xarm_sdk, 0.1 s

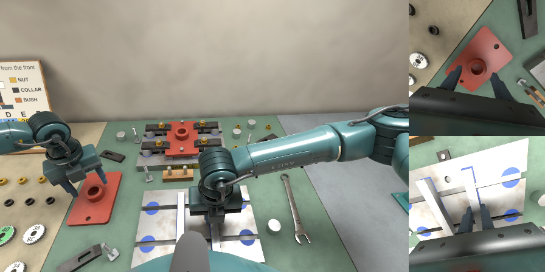R 331 -40 910, 1 0 -100, 1 -100 0, 18. L 436 297 924, 0 0 -100, 50 -87 0, 66. Base. Camera 112 -5 1406, 72 -4 -69, -5 -100 0
right.set_servo_cartesian([330.7, -39.5, 909.8, 179.8, -0.3, 0.7])
right.set_gripper_position(136)
left.set_servo_cartesian([435.5, 297.3, 924.2, -179.9, -0.2, 30.1])
left.set_gripper_position(510)
base.move(0.0, 0.0, 0.0)

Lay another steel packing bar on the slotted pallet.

right.set_servo_cartesian([330.9, -39.9, 906.8, 180.1, -0.4, 0.7])
right.set_gripper_position(58)
left.set_servo_cartesian([435.2, 297.4, 924.2, -179.9, -0.2, 30.1])
